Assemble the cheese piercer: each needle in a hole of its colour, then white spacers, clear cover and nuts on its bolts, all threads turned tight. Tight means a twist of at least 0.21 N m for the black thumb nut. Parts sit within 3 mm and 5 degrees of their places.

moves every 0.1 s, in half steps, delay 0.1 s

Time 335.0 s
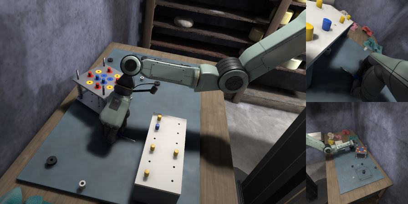C541 R485651372500600500459500409005t522539629i524574631m508552589r487549580e578590396

Rt500501500i501495500
Rt500502500i501495500
Rt500504500i500497500
Rt500501499i500499499
Rt501503498i501497498m500500497r500500497
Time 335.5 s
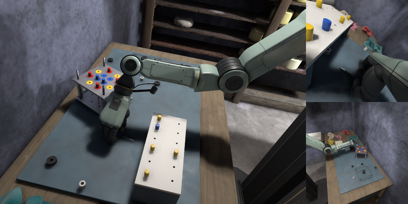C541 R485651372500600500458500409001t522540629i525568631m508552590r487549580e578590396

R500500500m500500496r500500496
R500490500t501504498i501495498m500500496
R502480499m500500496r500500497
R502474499i500496498m500500496r500500497
R500474500m500500496r500500497
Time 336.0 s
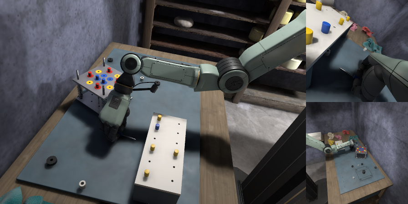C541 R485649372500600500458500409000t522541628i525567631m508552584r487549575e578590396

R500466500m500500496r500500497
R502464499500502500500
R500490497500506500500m500501498r500501498
R500520497499506498500
R502532499m500501499r499501498
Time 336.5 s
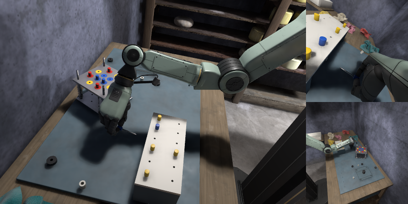C541 R485642372500600500456500410000t522541628i525567631m508553579r487549571e579591396

R500532500500502500500
R500528500
R500522500
R500512500
hold
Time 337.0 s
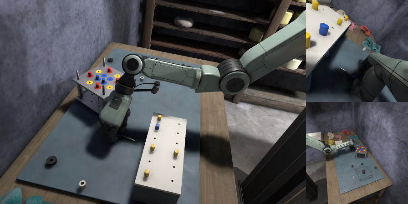C541 R485650371501600500455500411001t522541628i525567631m508554578r486550569e579591396

hold
Rt500503499i500497499r500501500
Rt500501500i500499500r500501500
Rt500499500i500501500r500499500
Rr500499500
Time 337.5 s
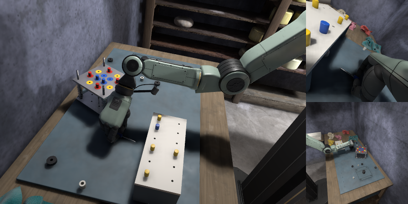C541 R485651371500600500455500411001t522540629i524568631m508554578r486551569e580591396

Rt500499499i500501499
Rt500499500
Rt500497500i499503500
Rt500494500i499508500m500499505r500499505
Rt500496500m500499508r500499507
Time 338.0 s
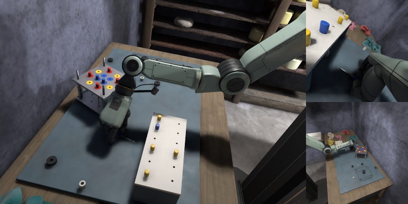C541 R485651371500600500455500411005t522538628i524571631m508554578r486550569e580591396

Rt500499500m500499508r501499507
Rm500500506r501500505
Rm500500503r500500503
Rm500500502r500500502
hold
Rr500500501
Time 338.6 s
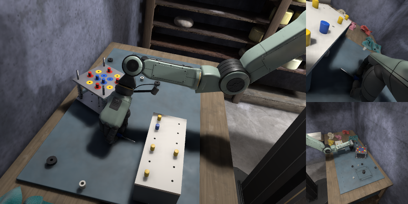C541 R485651371500600500455500411010t522536628i523577630m508552589r487548579e580591396

hold
R500496500
R500484500
R500472500
R500460500
R500452500
R500456500
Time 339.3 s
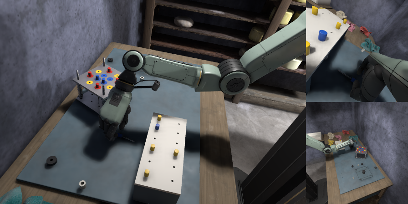C541 R485645371500600500455500411010t522535628i523577630m508552589r487549580e580591396

R500464500
R500480500
hold
hold
hold
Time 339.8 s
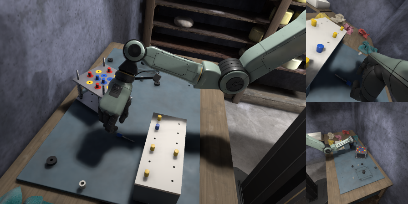C541 R485637371500600500455500411010t522535628i523577630m508552589r487549580e579591396

R501516502t500499500i500501500
R500532503500498500500
R500540503
R498540501498498501500
R500538500
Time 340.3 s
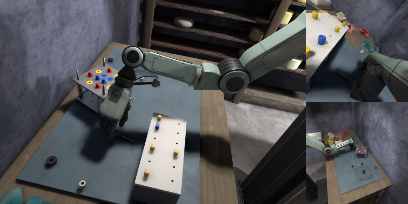C541 R485644372501600500456500410011t522535628i523578631m508552589r487549580e579591396

R500532500
R500524500
R502516499
R500508500
hold
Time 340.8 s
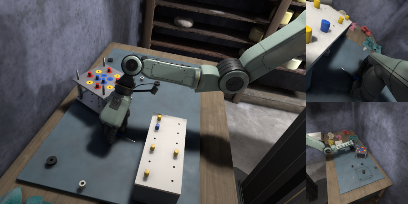C541 R485651372500600499456499410011t522535628i523578631m508552589r487549580e579591396

hold
hold
Rt500503500i500497500
Rt500504500i500495500
hold
Rt500503500i500495500
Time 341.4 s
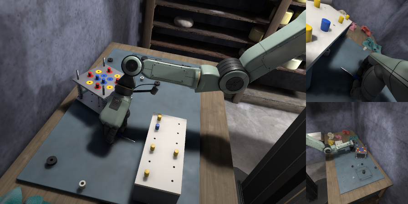C541 R485651372500600499456499410007t522538628i524575631m508552589r487549580e579591396

Ri500495500
Ri500495500
Rt500502500i501495500
Rt500503500i501495500
Rt500499500i500499499
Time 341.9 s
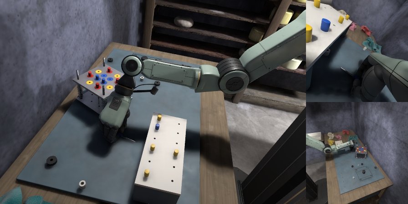C541 R485651372500600499456499410001t522540629i525568631m508552589r487549580e579591396

Rt500502499i500498498m500500498r500500498
Rt501503498i501497497m500500496r500500496
Rt501505498i501496498
R500494500m500500496r500500496
R500484500i500497499m500500496r500500497
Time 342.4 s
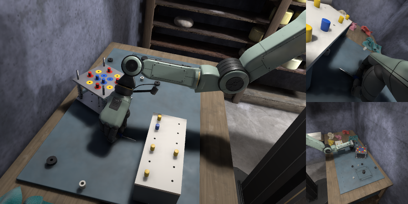C541 R485651372500600499456499410000t522541628i525567630m508552585r487549576e579591396

R500478500m500500496r500500497
R500476500m500500496r500501497
R502470499
R500460500m500501497r500501498
R502474499
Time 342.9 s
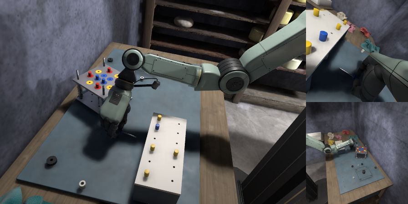C541 R485644372500600499456499410000t522541628i525567630m508552579r487550571e579591396

R500506497502502499500r500501498
R500530497
R500532500500502500500
R500528500
R500526500
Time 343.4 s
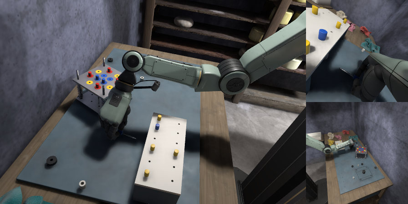C541 R485647371500600500455500411000t522541628i525567630m508553578r487551569e579591396

R500518500
hold
hold
hold
Rt500502499i500498499
Rt500499500i500499500
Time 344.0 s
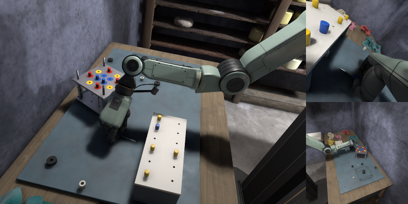C541 R485651371500600500455500411000t522541628i525567630m508553578r487551569e580591396

Ri500501500
hold
Rt500499500i500502500
Ri500502500
Rt500495500i499505500m500500501r500500501
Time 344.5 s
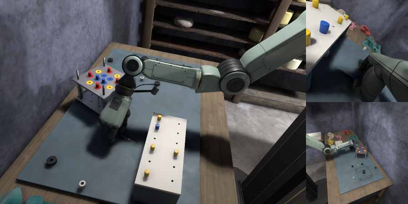C541 R485651371500600500455500411003t522539628i524569631m508553578r487551569e580591396

Rt500495500i499507500m500499506r500499505
Rt500497500i499506500m500499508r500498507
Rm500500507r500499507
Rm500500505r500499505
Rm500500504
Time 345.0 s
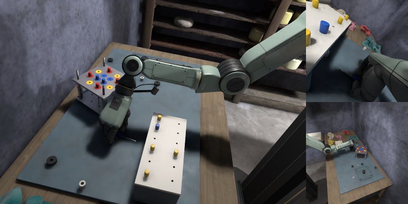C541 R485651371500600500455500411010t522535628i523577631m508552586r487549577e580591396

Rr500500502
hold
Rr500500501
hold
R500492500
R500478500
R500464500
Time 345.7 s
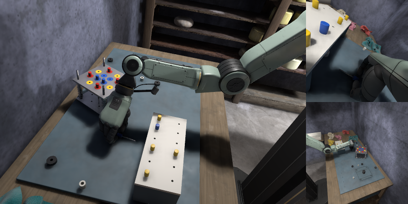C541 R485650371500600500455500411010t522535628i523577631m508552589r487548580e580591396

R500454500
R500454500
R500460500
R500472500
R500488500
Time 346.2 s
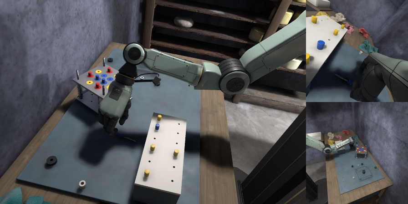C541 R485639371500600500455500411010t522535628i523577631m508552589r487548580e579591396

hold
hold
hold
R501514502500496500500i500501500
R501530502500492500500
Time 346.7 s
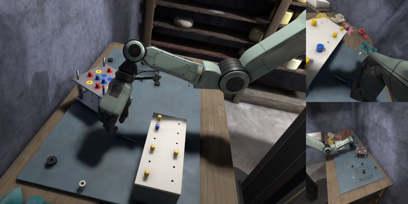C541 R485637371500600500455500411010t522535628i523577631m508552589r487548580e579591396

R501540502500490500500
R501542502500490500500
R500538500
R500530500
R500522500
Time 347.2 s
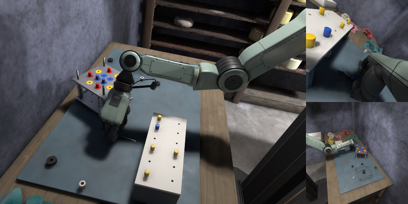C541 R485648372501600500462500408011t522535628i523578631m508552589r487548580e577589396

R500518500
hold
R500502500
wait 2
Rt500501501i500498500
Rt500504501i500495500
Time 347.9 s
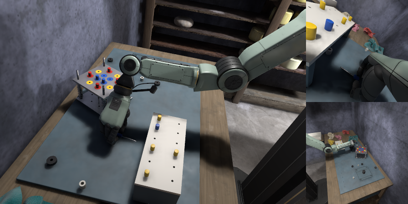C541 R485651372500600500462500408011t522535628i523578631m508552589r487548580e577589396

hold
Rt500504500i500495500
Ri501495500
Ri501495500
Rt500501500i501495500
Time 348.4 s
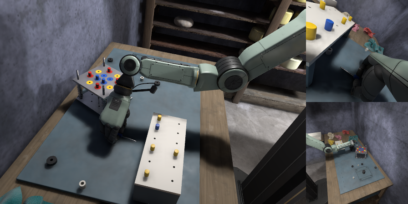C541 R485651372500600500462500408002t522540629i524570631m508552589r487548580e577589396

Rt500504500i500499500
Rt500501499i500498499r500500499
Rt501503497i501497497m500500496r500500497
R500500500t501502498r500500496
R500492500t501504498i501495498m500500496r500500496
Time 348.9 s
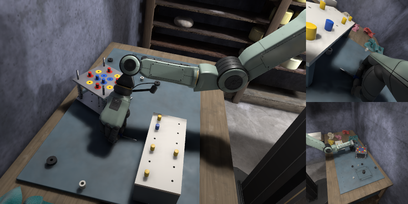C541 R485651372500600500462500408000t522541628i525568630m508552587r487548578e577589396

R500482500i500496499m500500496r500500497
R500478500m500500496r500500497
R500476500m500500496r500500497
R502472499m500500496r500501497
R500468500500502500500
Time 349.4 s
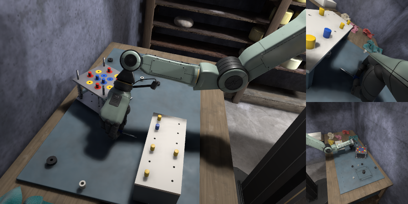C541 R485646372500600500462500408000t522541628i525567631m508552581r487549572e578590396

R500474500500506500500
R499486498500510500500t500504499m500501499r500501498
R499512498500508500500
R499534498500506500500
R500534500
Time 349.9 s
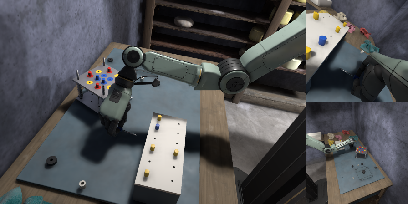C541 R485644372500600500456500410000t522541628i525568631m508553578r487550569e579591396

R500526500
R500520500
R502518499
R500510500
R500504500
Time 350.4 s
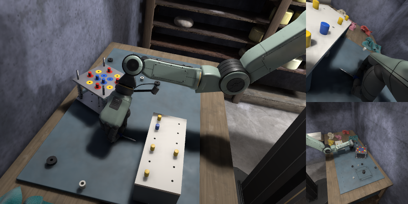C541 R485650371500600500455500411000t522541629i525568631m508553578r487550569e580591396

hold
hold
Rt500502499i500498499
Rt499500500i500499500
Rt500499500i500501500
hold
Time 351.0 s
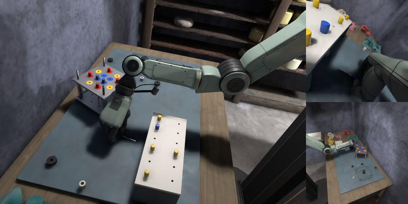C541 R485651371500600500455500411001t521540629i524568631m508553578r487550569e580591396

Rt501499500i500501500
Rt501498500i500502500
Rt500495500i499505500m500500501r500500501
Rt500495500i499508500m500499506r500499505
Rt500497500m500499508r500499507
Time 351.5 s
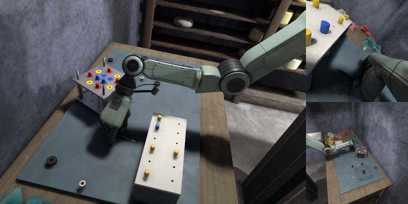C541 R485651371500600500455500411007t522536629i524572631m508553579r487550570e580591396

Rt500499500m500500507r500499507
Rt500501500i500501499m500500505r500499505
Rm500500503
Rm500500502r500500502
Rr500500501
hold
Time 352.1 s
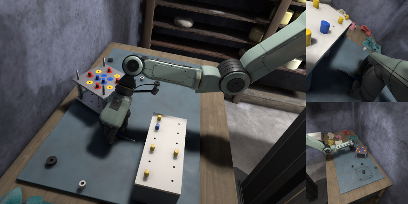C541 R485651371500600500455500411010t522536629i523577630m508552589r487548579e580591396

Rm500500501
R500492500
R500478500
R500464500
R501454502
R500454500
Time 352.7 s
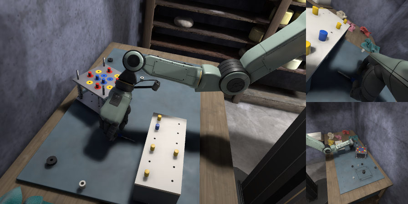C541 R485645371500600500455500411010t522536629i523577630m508552590r487548579e580591396

R500460500
R500472500
hold
R500498500
hold
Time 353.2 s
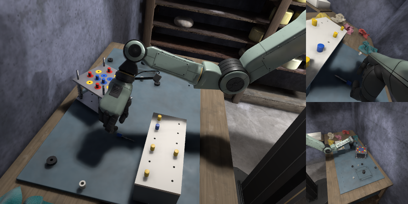C541 R485637371500600500455500411010t522536629i523577630m508552590r487548579e579591396

hold
R501516502500498500500t500499500i500501500
R501532502500494500500
R501540502499492498500
R498540501500492500500
R498538501
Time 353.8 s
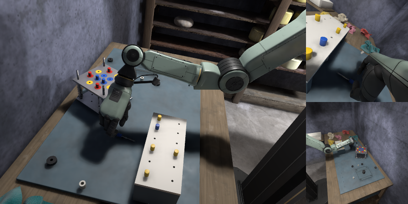C541 R485643372500600500459500409011t522535629i523578630m508552590r487548579e578590396

R500532500
R502522499
R500516500
R500508500
R500502500
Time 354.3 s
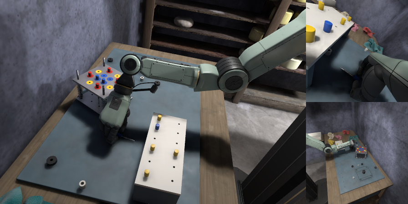C541 R485651372500600500460500408011t522535629i523578630m508552590r487548579e578590396

hold
hold
Rt500503500i500497500
Rt500505500i500495500
hold
Ri500495500
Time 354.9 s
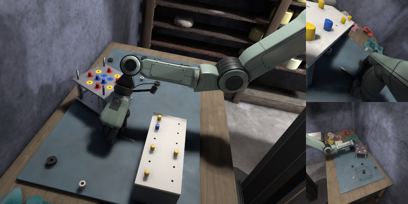C541 R485651372500600500460500408006t522539629i524575630m508552590r487548579e578590396

Ri500495500
Rt500501500i500495500
Rt500502500i500495500
Rt500504500i500495500
Rt500500499i500499499
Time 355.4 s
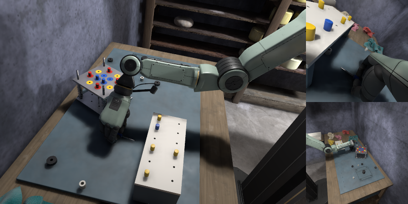C541 R485651372500600500460500408001t522541629i524568631m508552590r487548579e578590396

Rt501502498i501498498m500500498r500500498
R500496500i501497498m500499496r500500496
R500486500t501504499
R500480500i500497499m500500496r500500496
R500478500m500500496r500500497
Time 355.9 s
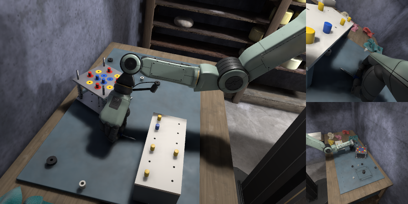C541 R485649372500600500460500408000t523541628i525568630m508552586r487548576e578590396

R500476500i500496499m500500496r500500497
R500470500i501496498m500500496r500501497
R500470500499504498500
R500478500499508498500t500504498m500501497r500501498
R502500499500508500500
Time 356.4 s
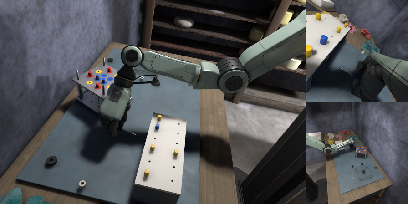C541 R485642372500600500458500409000t523541629i525567631m508552580r487549571e578590396

R500526497m500501498r500501498
R499536498500502500500
R500530500
R500522500
R500520500
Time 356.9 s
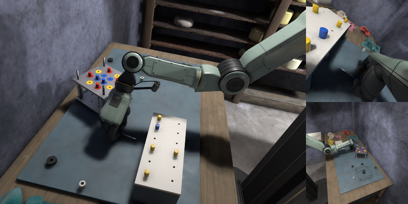C541 R485648371501600500455500410000t522542628i525568631m508553578r487551569e579591396

R500514500
hold
R500500500
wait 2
Rt500502499i500498499
Rt500501500i500499500
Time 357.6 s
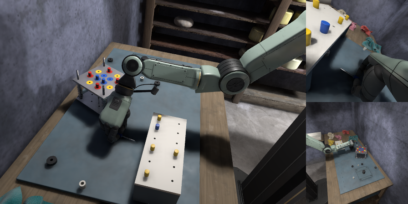C541 R485651371500600500455500411000t522542628i525568631m508553577r487551569e579591396

Rt500499500i500501500
hold
Rt500499500i500501500
Rt500498500i500501500
Rt500495500i499505500m500500501r500500501
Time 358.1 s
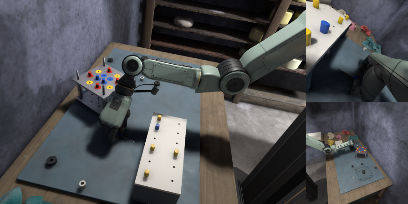C541 R485651371500600500455500411002t522540629i525569631m508553577r487551569e579591396

Rt500494500i499508499m500499506r500499505
Rt500497500m500500507r500498507
Rm500500507r500499507
Rm500500506r500499505
Rr500500504
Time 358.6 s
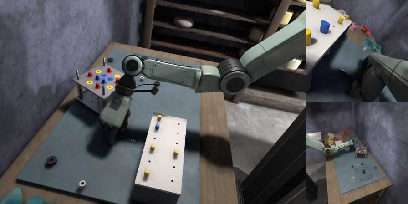C541 R485651371500600500455500411011t522535629i524577630m508553585r487549576e579591396

hold
Rm499500501r500500501
hold
Rm500500501
R500492500
R500478500
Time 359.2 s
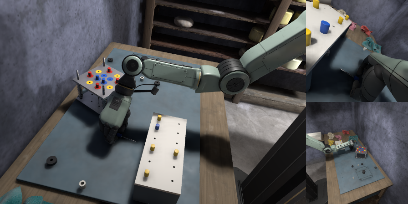C541 R485650371500600500455500411010t522535628i524577630m508552589r487549580e579591396

R500464500
R501454502
R500454500
R500460500
R500472500
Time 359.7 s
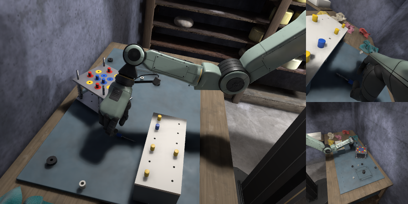C541 R485640371500600500455500411010t522535628i524577630m508552590r487549580e579591396

R500488500
hold
hold
hold
R498516501i500501500
R498532501500496500500
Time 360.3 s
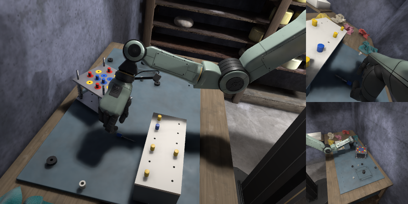C541 R485637371500600500455500410010t522535628i524577630m508552590r487549580e579591396

R500540503500494500500
R500540503498496501500
R500538500
R500532500501498502500
R500524500
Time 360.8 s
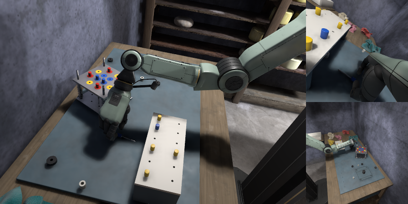C541 R485647372500600499458499409011t522535629i524578630m508552590r487549580e578590396

R500516500500500500500
R500508500
hold
hold
Rt501501500i500499500
Rt500505500i500496500
